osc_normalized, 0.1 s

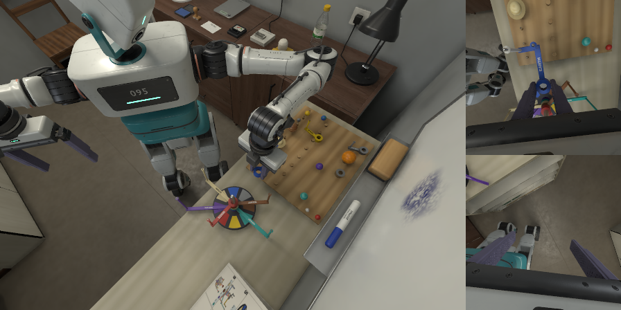R 283 -233 275, 0 0 -100, 0 -100 0, 128. L 380 305 159, 0 1 -100, 81 58 0, 33. Base. Camera 636 200 785, -47 5 -88, 19 98 -5

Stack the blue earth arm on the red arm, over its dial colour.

[0.000, 0.000, 0.000, 0.000, 0.000, 0.000, -1.00, 0.082, -0.128, 0.042, -0.001, -0.007, 0.251, 0.64, 0.000, 0.000, 0.000]
